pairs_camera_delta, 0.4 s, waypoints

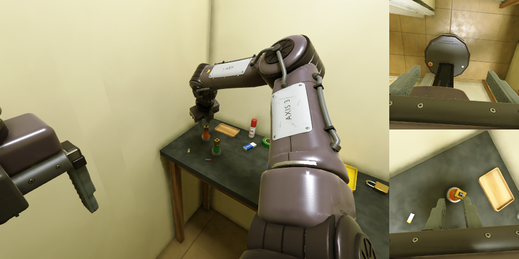R 41 -32 861, 2 49 87, 87 -44 23, 28. L -166 114 201, 0 83 55, 61 -44 66, 110. Camera 563, 0 -83 -56

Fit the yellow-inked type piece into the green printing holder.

R: position x=-16 y=+21 z=-19 rotation rx=+6.8 ry=-13.5 rz=-30.1 | L: position x=+0 y=+0 z=+0 rotation rx=+0.1 ry=+0.0 rz=+0.0
